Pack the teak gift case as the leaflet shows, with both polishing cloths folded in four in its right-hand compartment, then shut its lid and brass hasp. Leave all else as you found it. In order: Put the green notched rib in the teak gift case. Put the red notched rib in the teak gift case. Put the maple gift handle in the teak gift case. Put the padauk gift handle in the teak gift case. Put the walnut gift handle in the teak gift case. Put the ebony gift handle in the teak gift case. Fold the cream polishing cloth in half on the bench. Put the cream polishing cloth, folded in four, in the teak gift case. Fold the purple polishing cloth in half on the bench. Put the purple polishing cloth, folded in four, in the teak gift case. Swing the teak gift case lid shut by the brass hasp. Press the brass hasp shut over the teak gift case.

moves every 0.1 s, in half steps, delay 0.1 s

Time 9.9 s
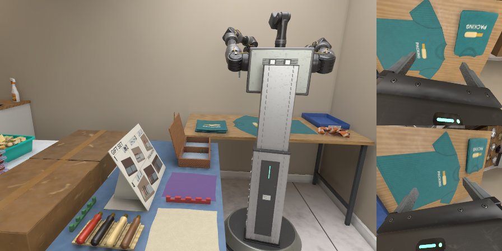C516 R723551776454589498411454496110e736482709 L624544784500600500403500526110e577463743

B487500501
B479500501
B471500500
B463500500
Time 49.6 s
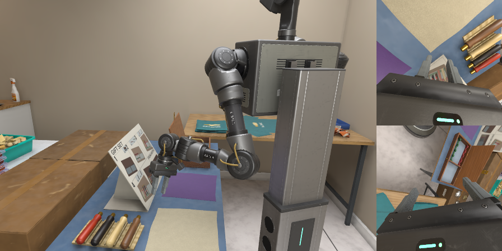C516 R595551666462589475426455450110e641483615 L468639472480596480423472443037e548593450

L442494410496530492500
L443490422501534491500
L443486432505534489500
L444482442508536489500
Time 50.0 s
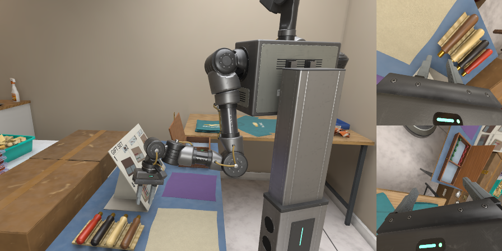C516 R595551666462589475426455450110e641483615 L456638454482597484410477463037e543601471

L447478451511536488500
L452478460512534487500
L458478467511534485500
L462478470511532485500
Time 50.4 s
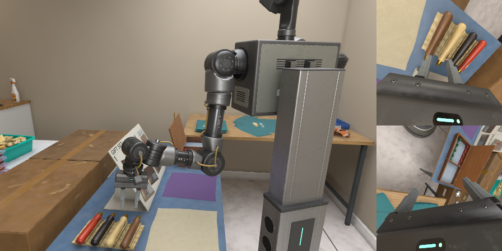C516 R595551666462589475426455450110e641483615 L445633444489599496402488486037e521603478

L462480470509532487500
L464494471508528489500
L470512473505524489500
L481524481503516492500
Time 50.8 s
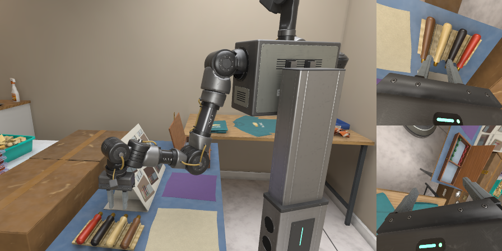C516 R595551666462589475426455450110e641483615 L438631437498600504400498507037e505599473

L493530492
L500524500
L502512501
L502504501
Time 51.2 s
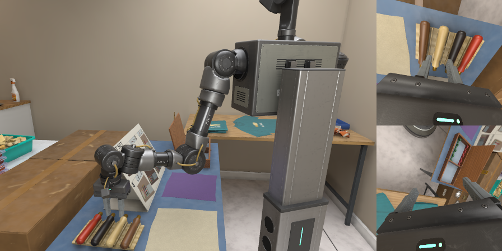C516 R595551666462589475426455450110e641483615 L436637436501600505401500513037e501598472

hold
hold
hold
L500512503
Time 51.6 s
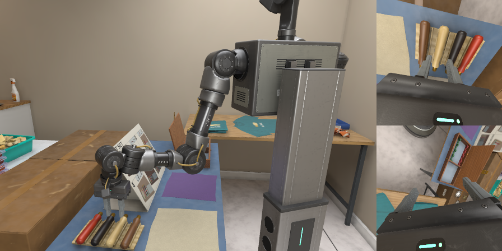C516 R595551666462589475426455450110e641483615 L436637436501600505401500512037e501598472

L502526504
L504540508
L504548508
L502548507
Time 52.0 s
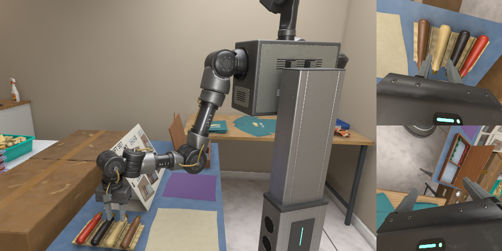C516 R595551666462589475426455450110e641483615 L437643437501600505401500512037e502599473

L500544503
L500540503
L502532501
L502518501
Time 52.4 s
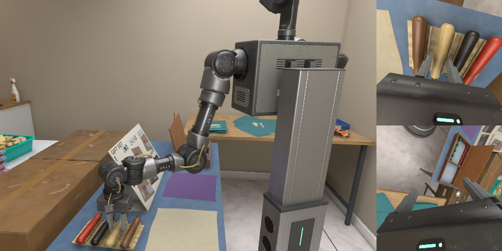C516 R595551666462589475426455450110e641483615 L437653438501600505401500512037e502599476

hold
hold
L500500500500498500463
hold
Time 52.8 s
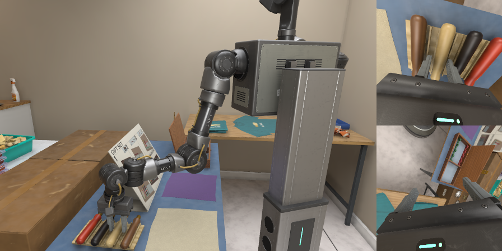C516 R595551666462589475426455450110e641483615 L437654438501600505401500512037e503599476

L500500500500500500500
hold
L500496500
L500480500
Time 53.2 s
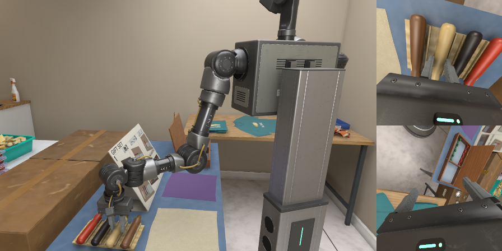C516 R595551666462589475426455450110e641483615 L437654438501600505401500512027e503599476

L500462500
L500438497496500502500
L500424493492498507500
L502432487484496515500
